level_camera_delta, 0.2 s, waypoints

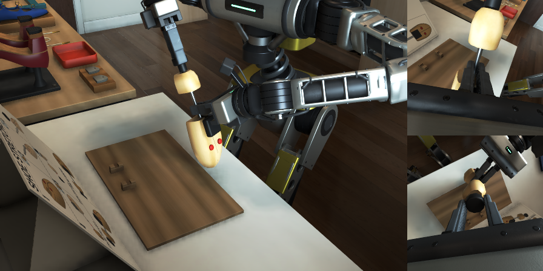R -55 386 942, 31 92 -25, 26 -33 -91, 32. L -15 494 912, -73 41 54, 60 0 80, 7. Base. Camera 1418, 0 53 85, 100 0 0

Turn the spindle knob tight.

R500499500517551486468 L500499500500500500494 B500500500
